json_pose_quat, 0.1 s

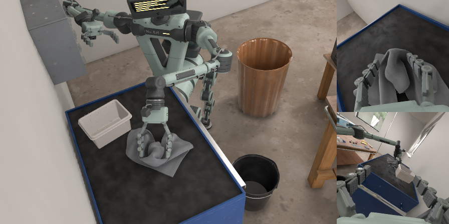R 408 -117 1124, 57 82 -7, 79 -52 33, 116. L 825 278 1012, 69 18 -70, 25 -97 0, 80. Camera 1424 666 1947, -61 -32 -72, -36 93 -11
{"right": {"position": [0.408, -0.117, 1.124], "rotation": [0.208, -0.583, -0.442, -0.649], "gripper": 0.116}, "left": {"position": [0.825, 0.278, 1.012], "rotation": [0.048, -0.915, -0.116, -0.384], "gripper": 0.080}}

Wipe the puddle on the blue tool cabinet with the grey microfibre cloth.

{"left": {"position": [0.824, 0.277, 1.019], "rotation": [0.049, -0.915, -0.117, -0.384]}}
